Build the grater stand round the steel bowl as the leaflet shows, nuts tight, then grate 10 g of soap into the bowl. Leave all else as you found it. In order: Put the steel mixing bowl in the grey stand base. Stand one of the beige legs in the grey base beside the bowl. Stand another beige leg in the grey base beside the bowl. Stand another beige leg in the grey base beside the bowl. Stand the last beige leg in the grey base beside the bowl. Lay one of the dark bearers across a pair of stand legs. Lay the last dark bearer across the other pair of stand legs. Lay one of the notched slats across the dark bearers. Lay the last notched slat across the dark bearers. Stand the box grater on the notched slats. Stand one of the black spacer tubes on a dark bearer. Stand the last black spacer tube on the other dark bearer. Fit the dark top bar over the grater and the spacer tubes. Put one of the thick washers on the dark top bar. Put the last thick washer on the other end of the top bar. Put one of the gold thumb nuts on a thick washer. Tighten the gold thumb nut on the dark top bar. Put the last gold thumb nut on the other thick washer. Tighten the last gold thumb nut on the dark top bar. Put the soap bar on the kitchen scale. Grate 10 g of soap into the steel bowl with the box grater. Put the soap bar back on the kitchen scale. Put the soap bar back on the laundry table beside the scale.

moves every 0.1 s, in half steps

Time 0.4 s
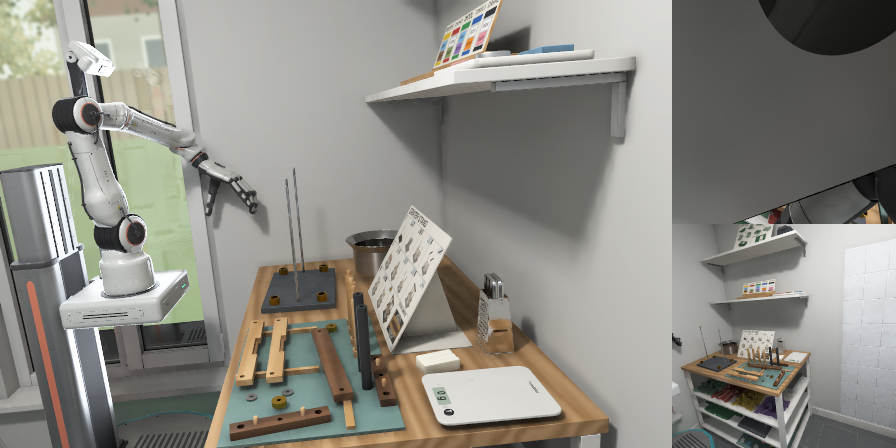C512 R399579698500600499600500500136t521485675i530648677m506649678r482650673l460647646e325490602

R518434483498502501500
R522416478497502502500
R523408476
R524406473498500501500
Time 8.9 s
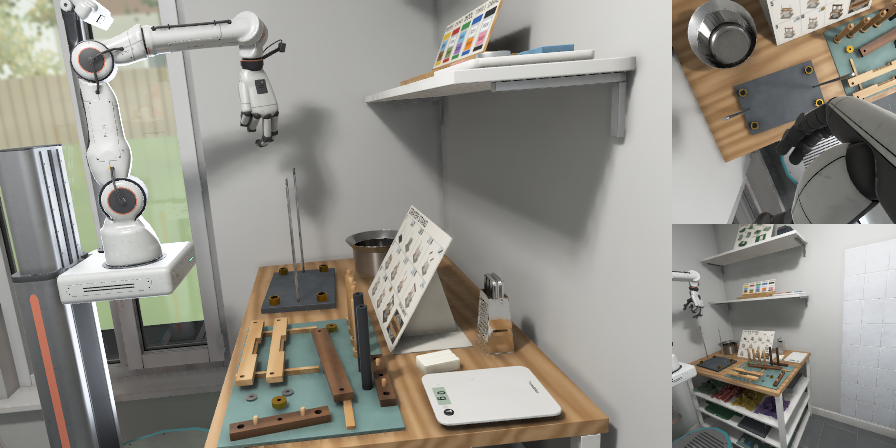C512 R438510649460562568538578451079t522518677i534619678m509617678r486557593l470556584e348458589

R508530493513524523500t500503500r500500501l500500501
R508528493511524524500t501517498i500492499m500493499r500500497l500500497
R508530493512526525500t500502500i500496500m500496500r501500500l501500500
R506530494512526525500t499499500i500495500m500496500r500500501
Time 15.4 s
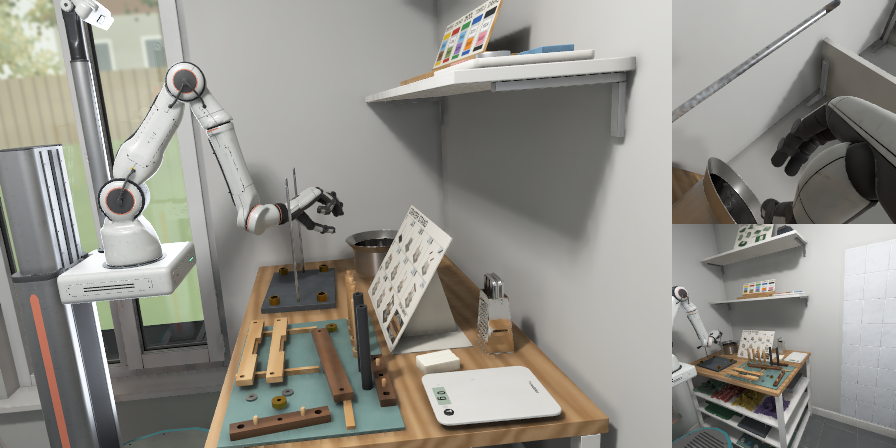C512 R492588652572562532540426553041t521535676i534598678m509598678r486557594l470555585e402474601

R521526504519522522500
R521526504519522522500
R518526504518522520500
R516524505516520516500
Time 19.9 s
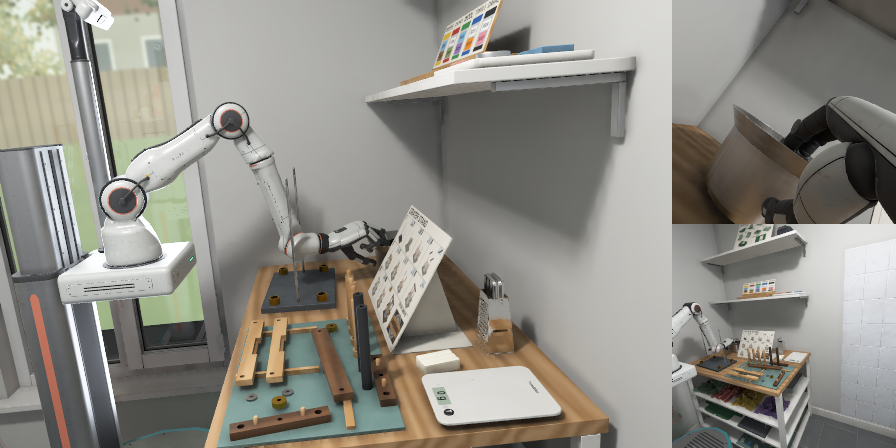C512 R525619653567570524566429525038t521537677i533596678m509596678r486557594l470555585e425502613

hold
Rt500502500i500498500m500497500
Rt501505499m500498499r500500499
Rt502516496i499493498m499493497r500501496l501501497
Rt503527492i499488497m499488495r500500496l501501496
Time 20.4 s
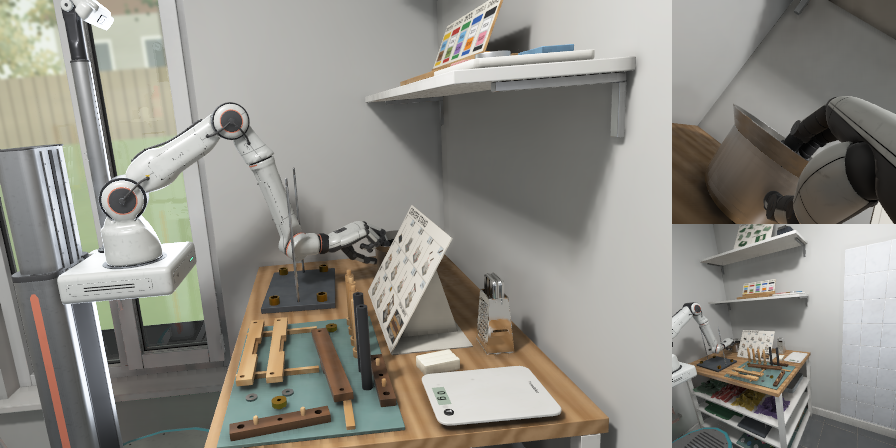C512 R525619653567570524566429525020t522549674i533590677m509590676r486558592l470556583e425502613

Rt503530490i498485496m499485495r500500496
Ri499490497r500500496l501501496
Ri499491498m500490497r500500496
R499496498502500499500t501516494i499489497m500488496r500501496l500501497
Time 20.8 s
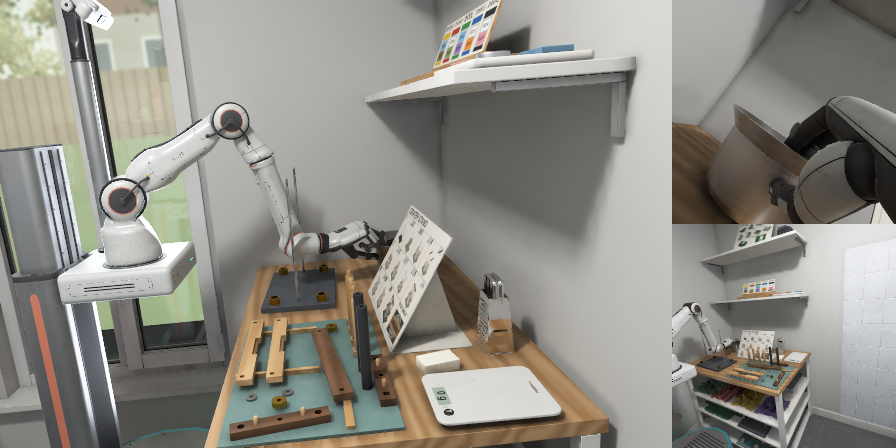C512 R525619653567571524566429525003t523560671i532584676m509585675r486557587l470557578e425502613

Rt501517493m500487495r499501496l500500497
Rt501519493i499488497m499487495r499501496l500501497
Rt502520492m499487495r499501496l500501497
R497498499t502521492i498488496m499486495l500501497
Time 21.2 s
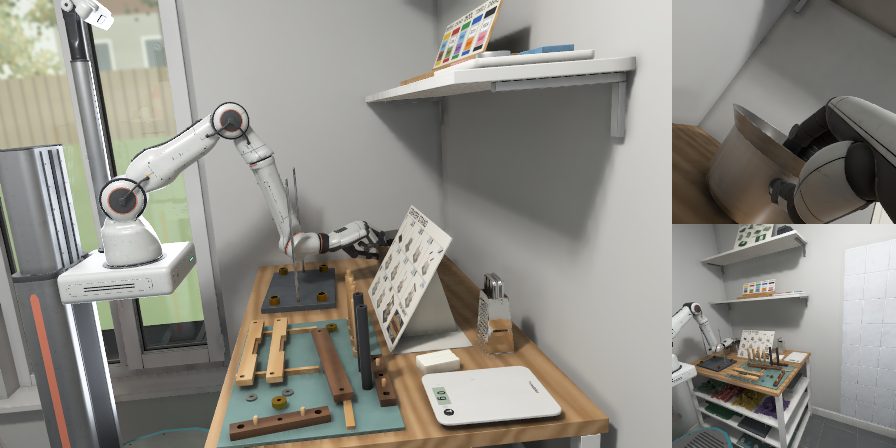C512 R525619653566571525566429524001t523560672i533583676m509583676r486558582l469559574e425501613

R497496499t502522491i498487495m499485494r500502498l500501498
R497486499
R499472498t502523490i498486495m499485493r500502499
R499454498
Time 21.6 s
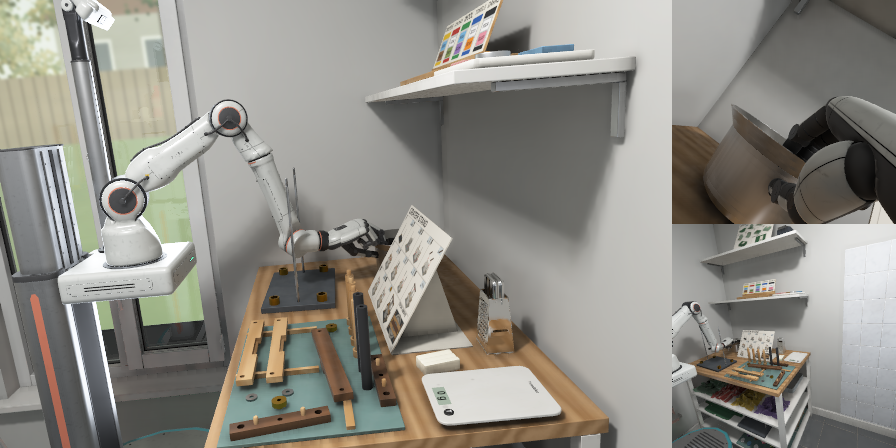C512 R525616653566571524566430525001t523560673i533582677m509583677r486560580l469560573e424500612

R499442498
R498446497
R499458498
R499476498503500496500
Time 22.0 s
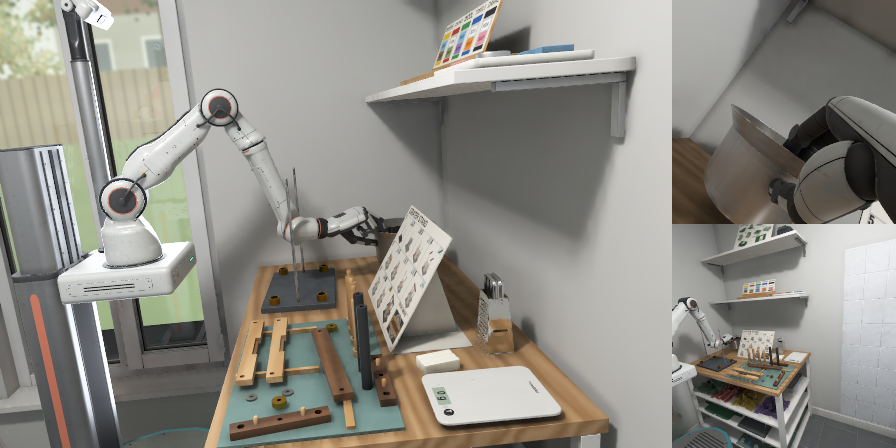C512 R525607653566571524567430525001t523560673i533582677m509582677r486561580l469560573e419492611

hold
hold
hold
R496494497502500495500
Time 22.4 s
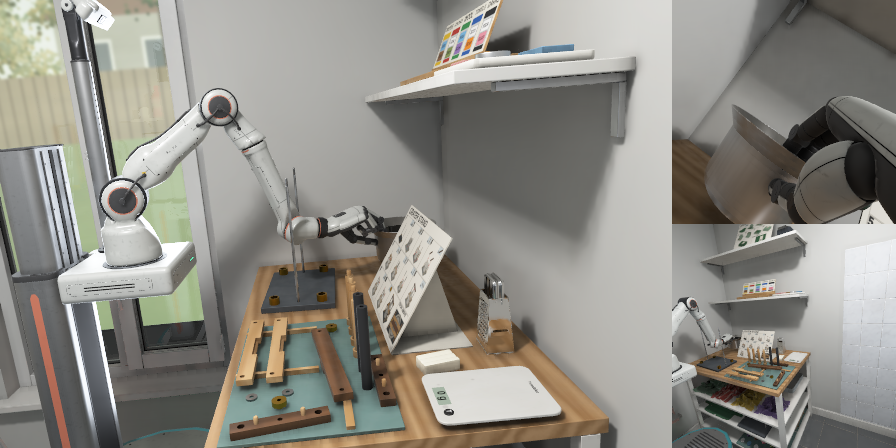C512 R525607653566571525566429524001t523560673i533582677m509582677r486561580l469560573e419492611

R496494500500498496500
R497492506497494495500i498487495m499484491
R497486515493486495500
R495480524486480496500
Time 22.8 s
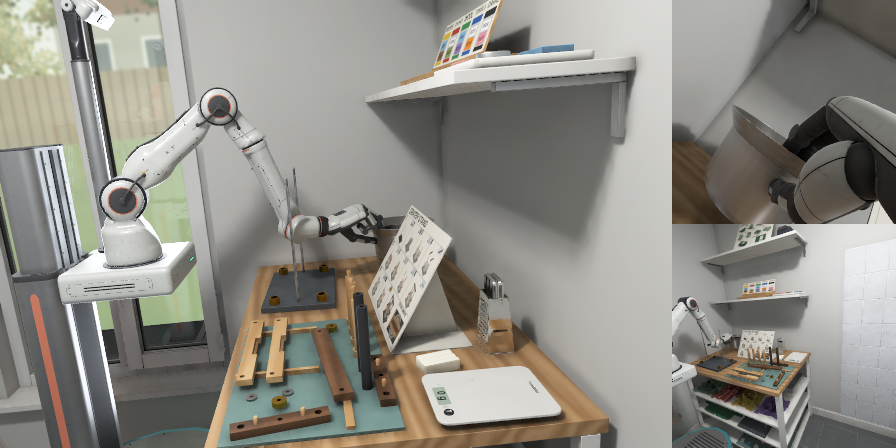C512 R524606655565571526563430533001t523560673i533582677m509582677r486561580l469560573e418491610

R493474529481474495500
R492474530479470491500
R491474528479470491500
R490474526478470489500
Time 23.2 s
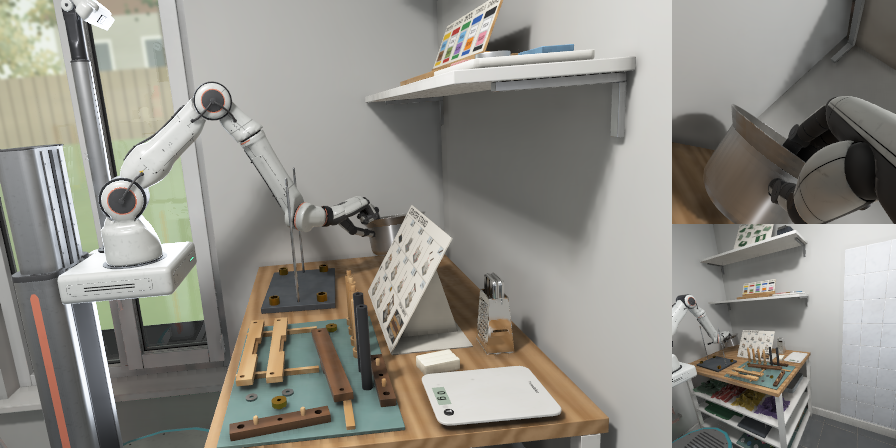C512 R523601662563573527551435557001t523560673i533582677m510582677r486561580l469560573e416488608

R489474525478470489500
R487476521480472488500
R486476517480472488500
R485476515479472487500
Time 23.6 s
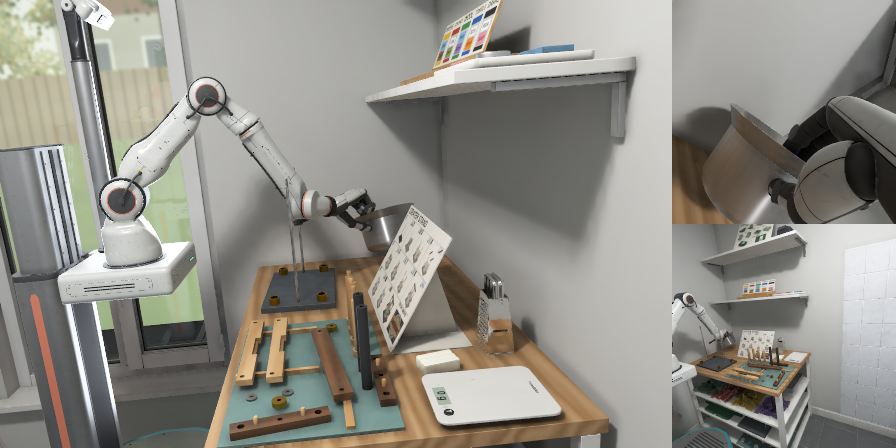C512 R520597667562574527532445577001t523560673i533582676m510582677r486561580l469560573e413484606

R485478511479470487500
R485480506481472486500t503523490i498488496m498482490
R486480499481472486500
R483480498481472486500
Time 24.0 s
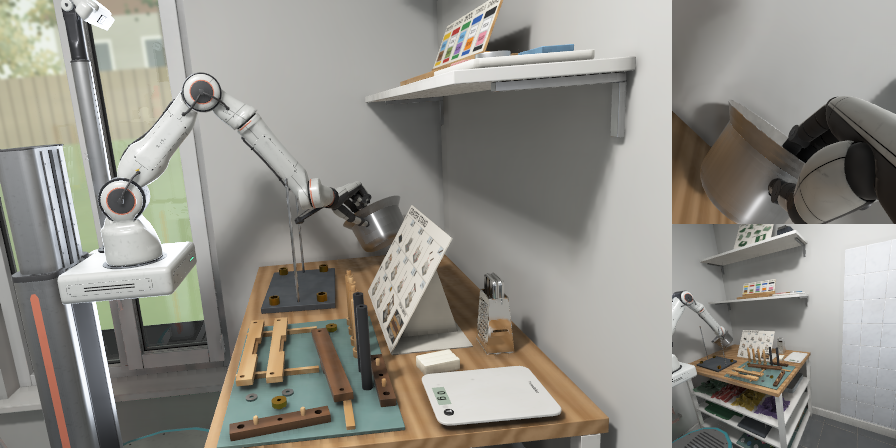C512 R517594669563572527509458590001t523560673i533581676m510583677r486561580l469560573e410482604

R483482494482470487500
R482482487482470487500
R482484480482470487500
R478484478482470487500i499491497
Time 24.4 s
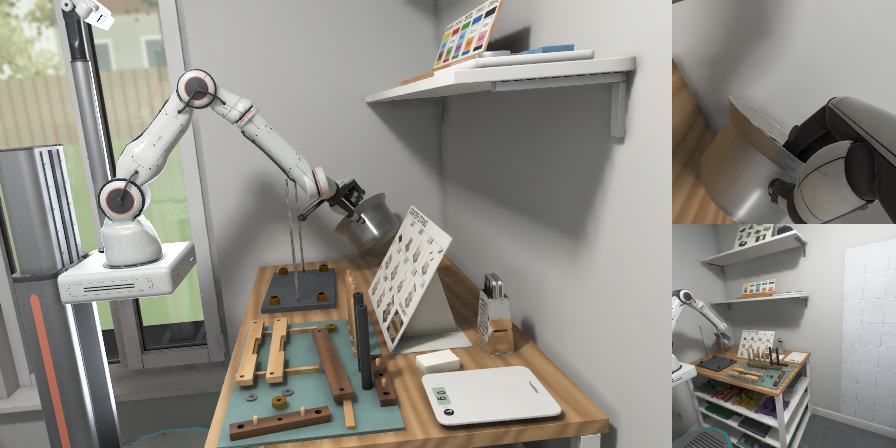C512 R514591667564571529488472595000t523560673i533580676m510583677r486561580l469560573e408479602

R478484473482470487500
R475484468482470489500
R473486465483470491500
R471486461482470492500m498480489
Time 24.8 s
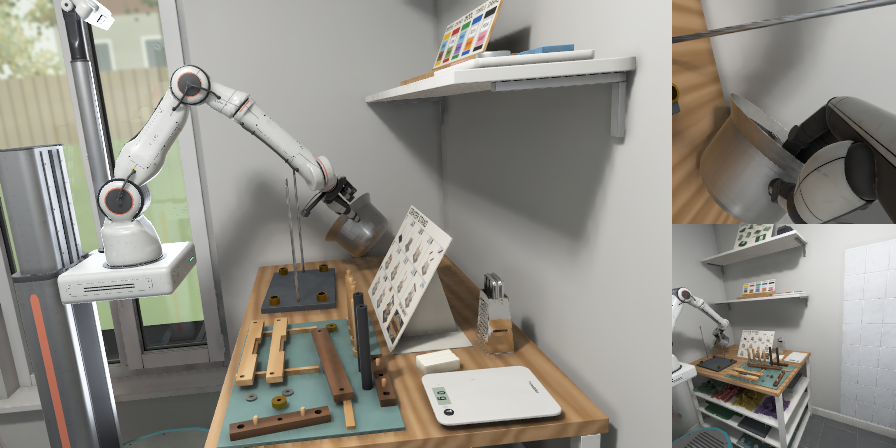C512 R509589661563571533465489593000t523560673i533580676m510583677r486561580l469560573e406477598

R472488458480470493500
R472486458480468493500
R469486458479470496500
R468488459477470497500
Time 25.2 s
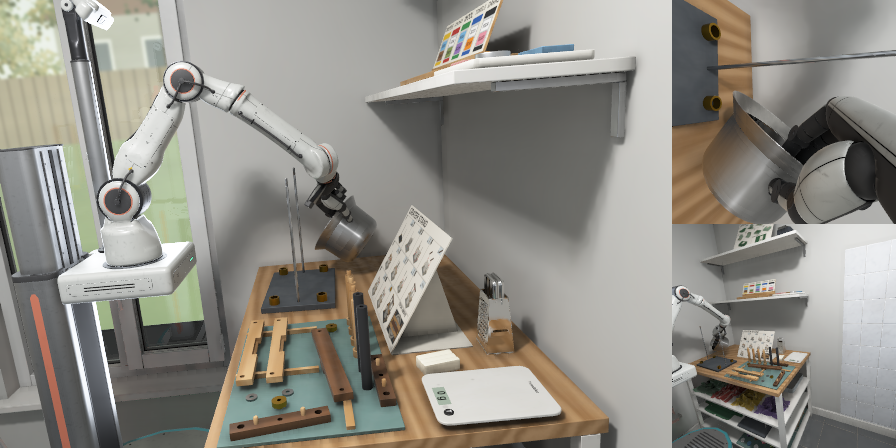C512 R502587651558573535442508581000t523560673i533580676m509583677r486561580l469560573e403474596

R469488460477472497500
R468488459476472498500
R467488461475472500500
R468488463475472500500
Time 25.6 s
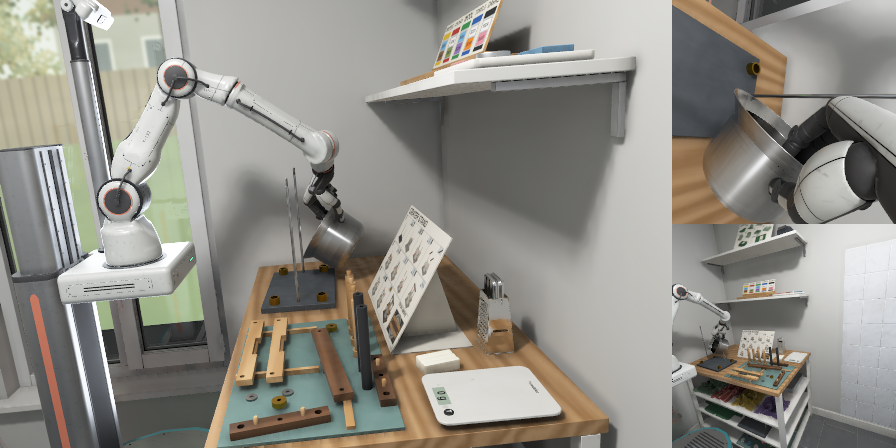C512 R495585643553578532426524563000t524561673i533580676m509583677r486561580l469560573e399472595

R467490466475472500500
R466490471475474500500t503522491i498492497m498480488
R465490474473474501500
R464492477472474504500
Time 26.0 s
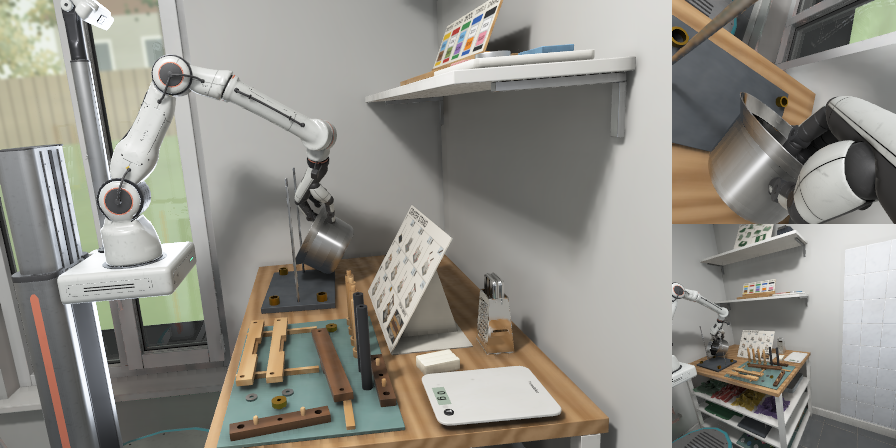C512 R488584636547584526416535541000t524561673i533582677m509582676r486561580l469560573e396470596

R462494482472474504500
R459494488474472503500t502520491i498488495
R456494495475470505500
R450496501474470507500t499521491i498485495m499484491
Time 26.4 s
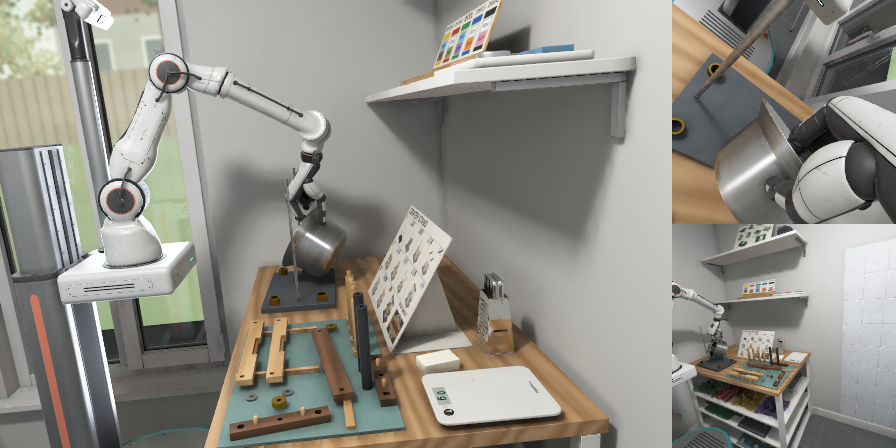C512 R481583633543589518410540516000t530560673i532584677m508578675r486561580l469560573e392468599

R457496506480476509500
hold
Rt495522491i499490497
Rt495523490i499489497m499484491
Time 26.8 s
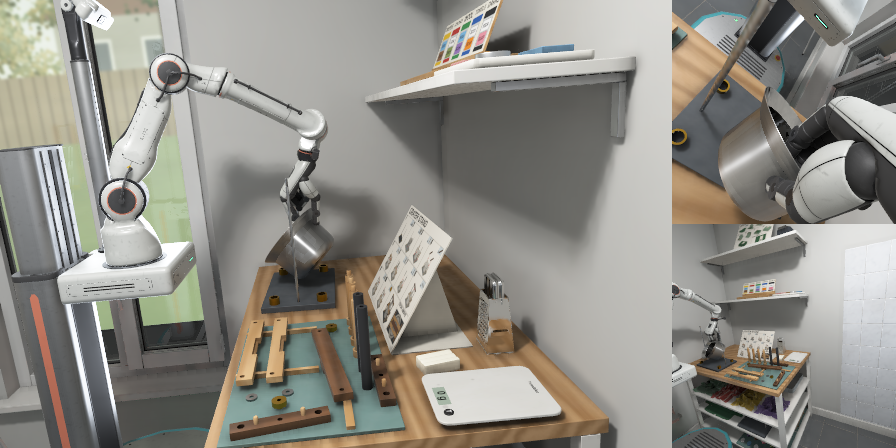C512 R477583634538591515408538506000t528561674i532581677m508578675r486561580l469560573e391468602

hold
R495496498
R491496500498498501500
R477496504490488503500
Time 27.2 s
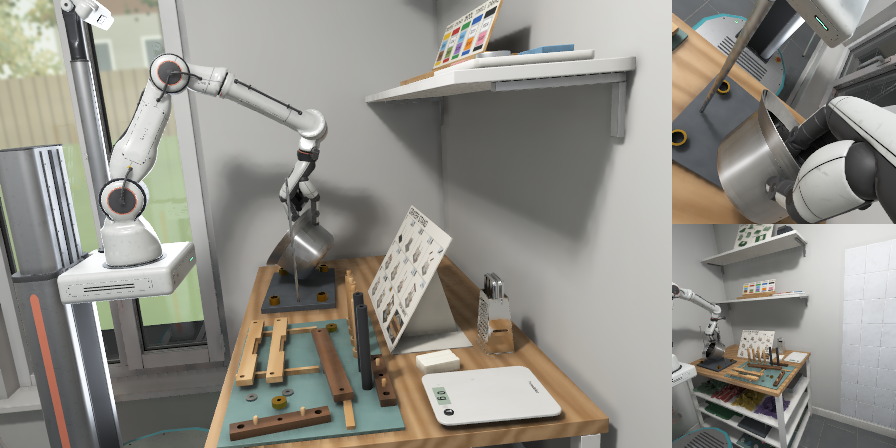C512 R476583634538591515407538503000t528561674i533581678m509578675r486561580l469560573e391468602

R460494511482476505500t494524489i499488495
R451494516478470505500
R452496517478468505500
R454500516477468504500
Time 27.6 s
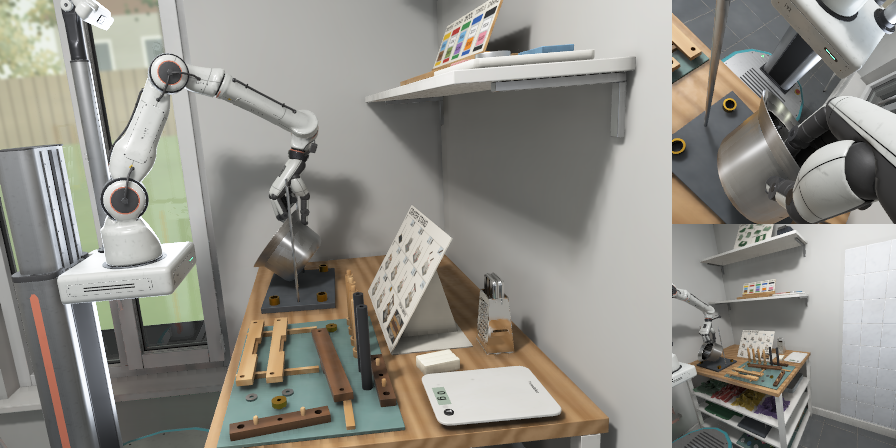C512 R466583637533594508409534477000t528561674i533581678m509578675r486561580l469560573e389468606

R456500515477470504500t493524489
R459498516479470503500
R462498514479468503500
R462500514479468503500t492524489m499485492
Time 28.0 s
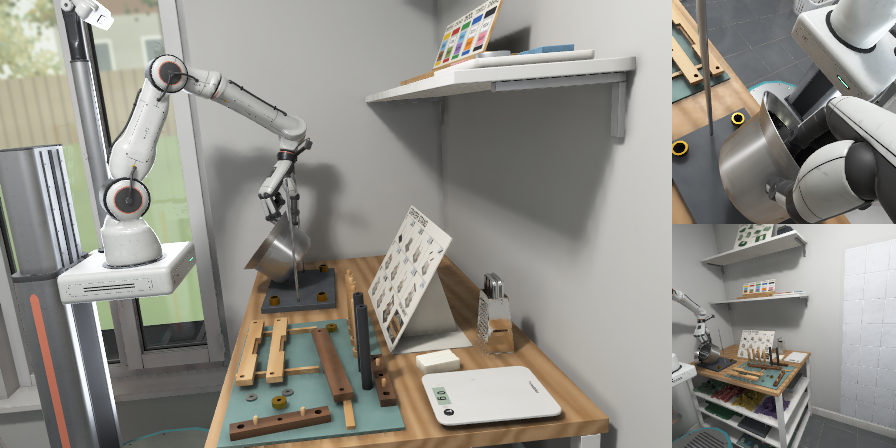C512 R458584640531595500417527451000t528561674i533582678m509578675r486561580l469560573e386467611

R464500513479468503500
R467502514480468502500
R467504514480468502500
R468504513479468500500t491524489m499486493
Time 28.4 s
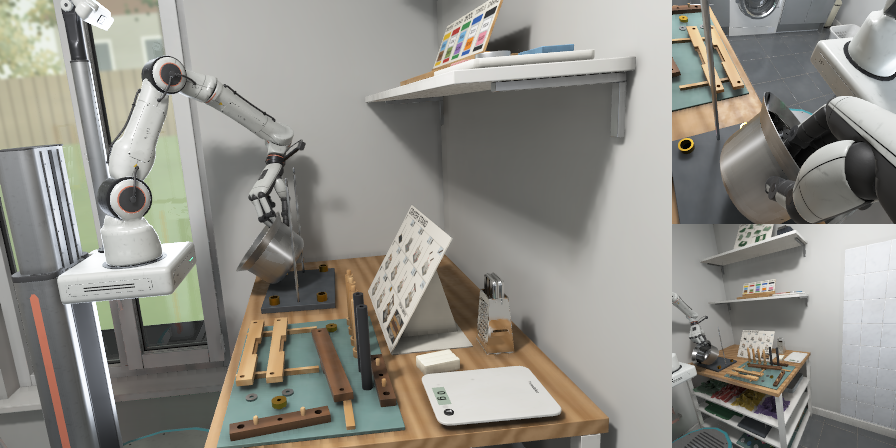C512 R451585644531595494432517429000t528561674i534582678m509577675r486561580l469560573e383468616

R470502512478468501500
R472504511478468501500
R475506512479468500500
R475508512479468500500t490524489m498487493
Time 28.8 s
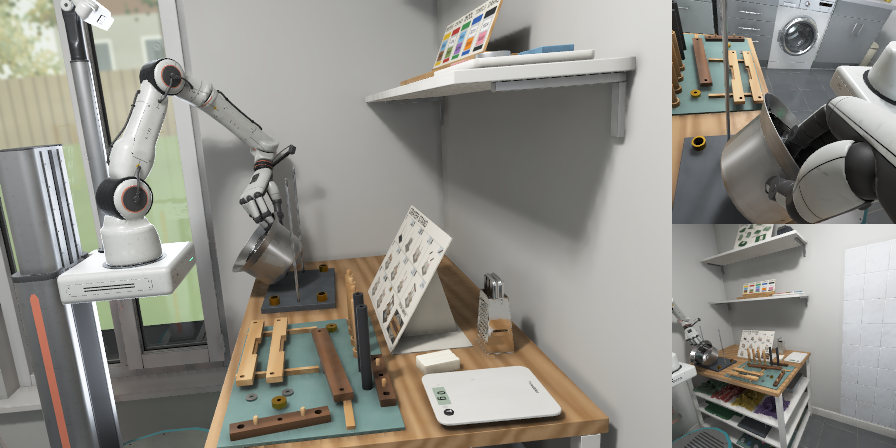C512 R446586646533594488450507414000t528561674i534582678m510577675r486561580l469560573e380468621

R476506511479468500500
R476506511480468502500
R478508510480468502500
R480510509478468501500t489524489m499488494
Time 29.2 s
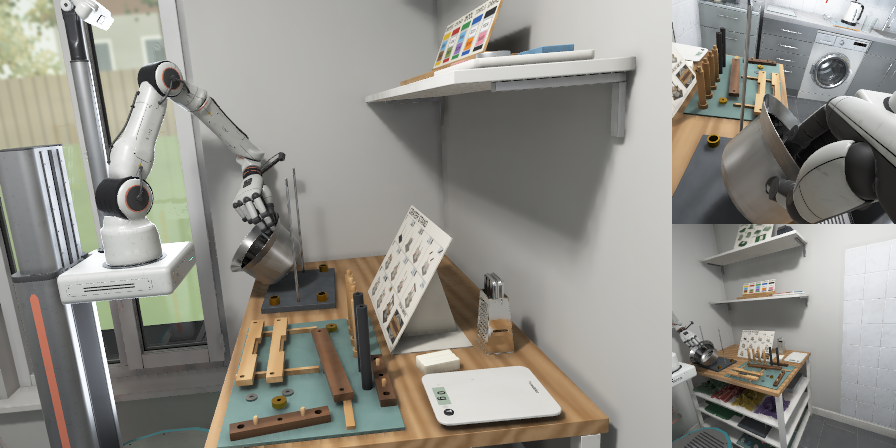C512 R442588649536592484473494404000t527561674i533582678m509577675r486561580l469560573e376469626

R482510508477468499500
R483510507477468499500
R485510506478468501500
R487512505479468500500
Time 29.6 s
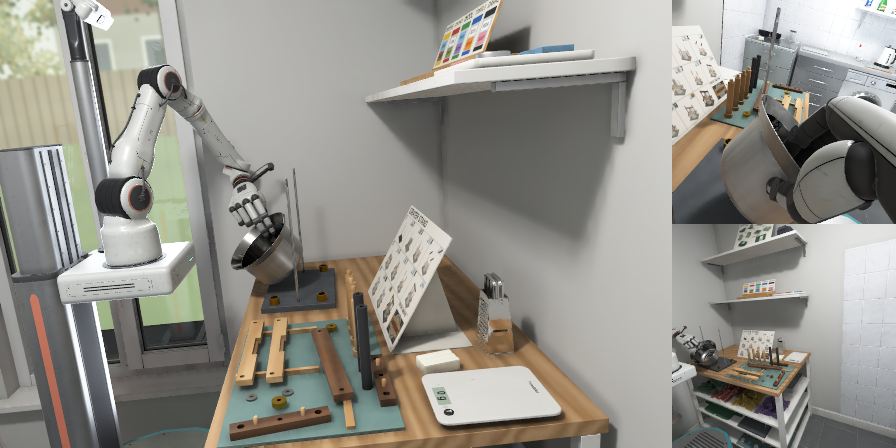C512 R439592651541589478500476403000t526561674i534582678m509577675r486561580l469560573e374471631

R489512504478468498500
R489512501476468498500
R491512500476468498500t489523489i498486495
R493514499477468499500
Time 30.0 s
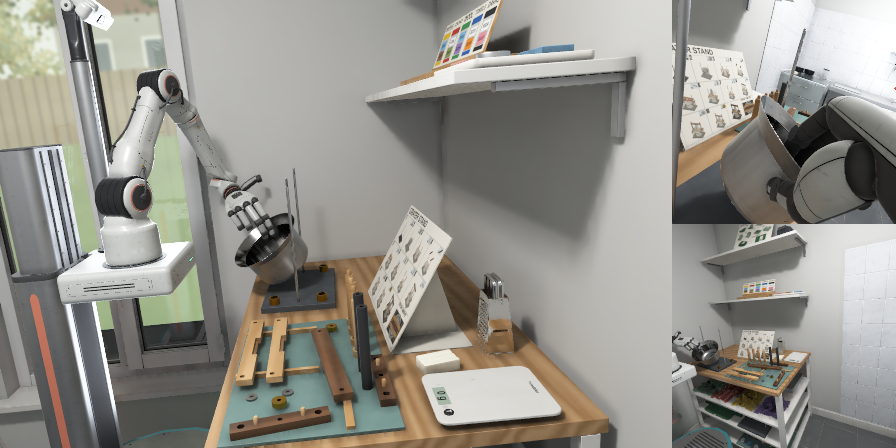C512 R437595652547585475523461411000t526561674i534583678m509577675r486561580l469560573e371473636

R495514498477470499500
R498514497476470498500
R499514494474470499500
R500514491474470499500
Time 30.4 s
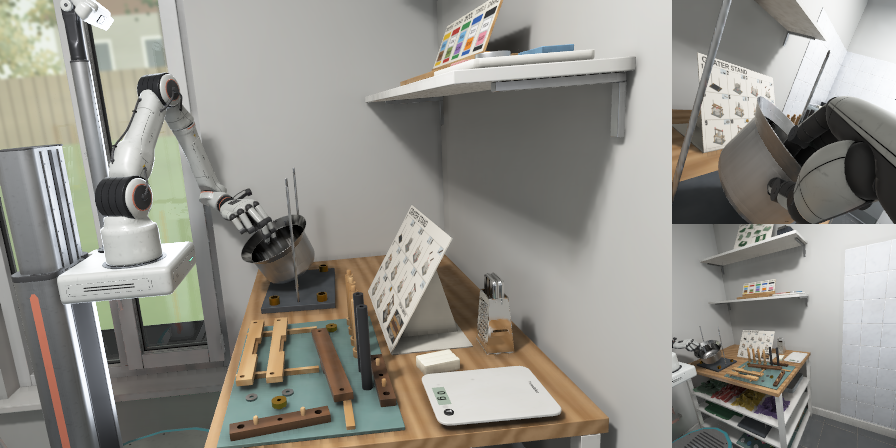C512 R437599651552581472543447427000t525561674i534583678m509578676r486561580l469560573e369476641

R501516490474470499500
R502516487473470497500
R505516484473472497500
R504516482474472499500
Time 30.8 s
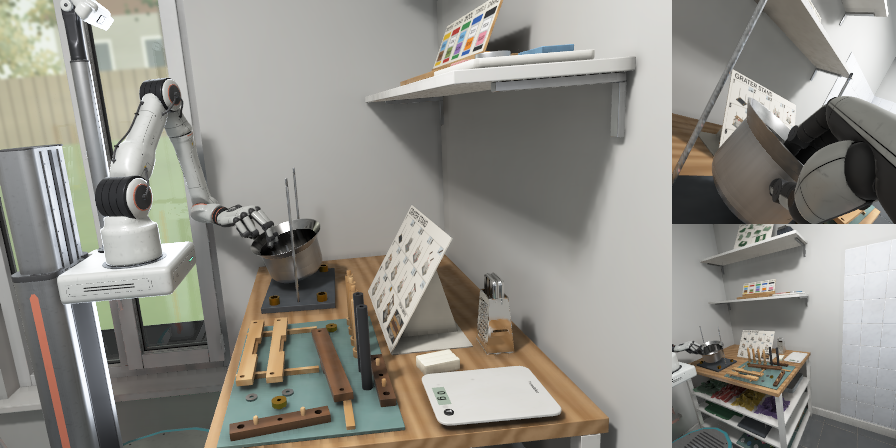C512 R439602649558575470557435449000t521561673i534582678m510580677r486561580l469560573e368479645

R503516480474472499500
R504516482477474499500
R503516485479478500500t500522490i498488495m498482490
R502520487487488498500t504521491i498490496m497479488
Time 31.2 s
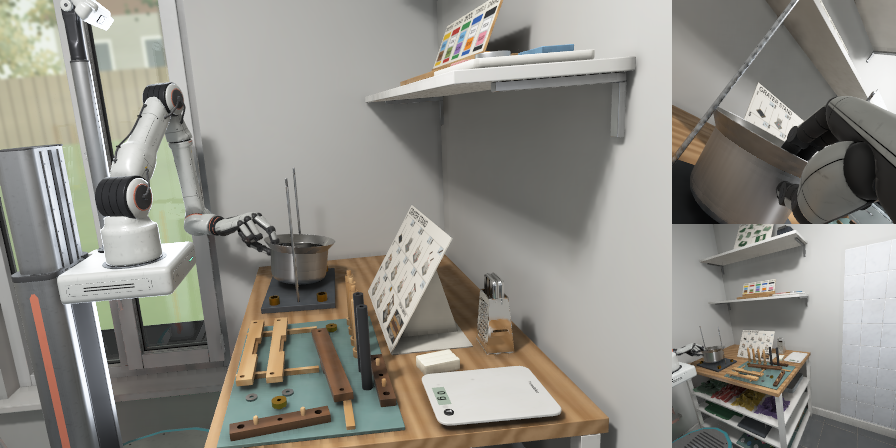C512 R439607645562572469566430471000t513562672i534578676m510583678r486561580l469560573e369482649

R499524494t507521492i498492497
R499516498500500496500t509521492m498478488
hold
R499496498t511522491
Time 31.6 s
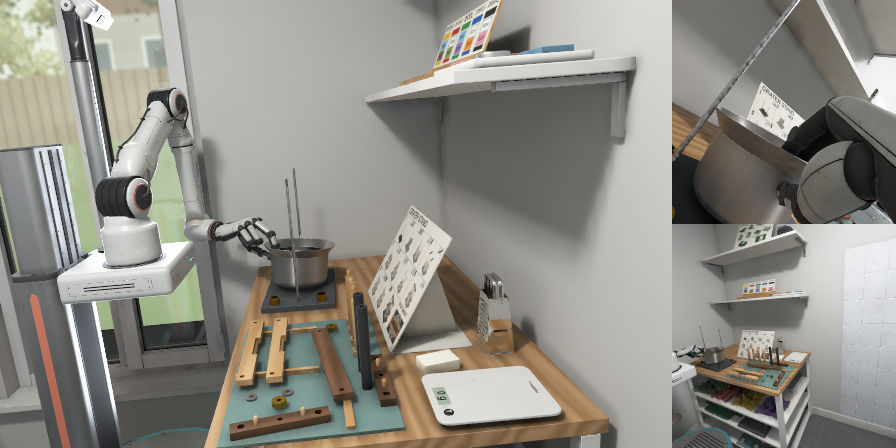C512 R440610645563571469565430472000t512562672i533579677m508583678r486561580l469560573e370486652

hold
Rt512522491i498491496m499478487
R499496498500500496500
R498496497t513523491
